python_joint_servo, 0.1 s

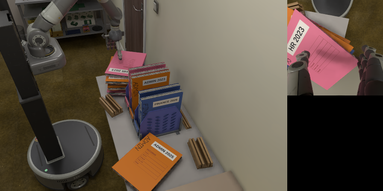R joints 9 42 27 107 -45 52 -63, 554 97 222, -8 -8 -99, 6 99 -8, 152, tips 0 -93 175, 30 91 178, 0 91 178, -30 90 178. Torso joints 864. Base. Camera -14 -1356 1181, 36 65 -67, 88 -48 1
arm.servo_j([0.155, 0.739, 0.476, 1.861, -0.781, 0.903, -1.097])
arm.gripper.move(0.152)
arm.move_thumb(0.000, -0.093, 0.175)
arm.move_index(0.030, 0.091, 0.178)
arm.move_middle(0.000, 0.091, 0.178)
arm.move_ring(-0.030, 0.090, 0.178)
torso.move(0.864)
base.move(0.000, 0.000, 0.000)

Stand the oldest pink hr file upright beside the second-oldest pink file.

arm.servo_j([0.175, 0.744, 0.493, 1.889, -0.821, 0.818, -1.175])
arm.move_thumb(0.000, -0.092, 0.175)
arm.move_middle(0.000, 0.090, 0.178)
